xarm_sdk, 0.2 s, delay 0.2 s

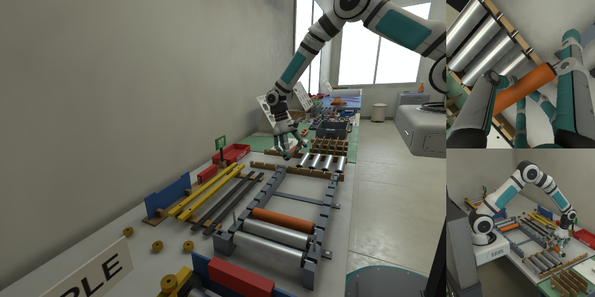R 523 -69 72, -31 12 -94, 94 -10 -32, 30, tips 0 -23 145, 100 -33 140, 13 19 145, -13 19 146, -100 -32 140. Base. Camera 294 873 421, 50 -81 -31, -86 -50 -8
arm.set_servo_cartesian([523.0, -68.9, 72.2, -161.1, -4.7, 82.3])
arm.set_gripper_position(162)
arm.move_thumb(0.0, -22.7, 145.5)
arm.move_index(100.4, -32.9, 139.6)
arm.move_middle(12.6, 19.5, 145.1)
arm.move_ring(-12.7, 19.4, 145.6)
arm.move_little(-100.0, -32.3, 140.0)
base.move(0.0, 0.0, 0.0)

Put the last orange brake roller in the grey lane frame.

arm.set_servo_cartesian([503.0, -7.0, 100.7, -161.9, -6.6, 58.9])
arm.set_gripper_position(83)
arm.move_thumb(0.0, -6.9, 137.6)
arm.move_index(100.8, -32.5, 139.5)
arm.move_middle(7.6, 8.5, 140.1)
arm.move_ring(-6.7, 7.4, 139.7)
arm.move_little(-99.6, -32.0, 140.5)
base.move(-0.1, -0.1, 0.0)
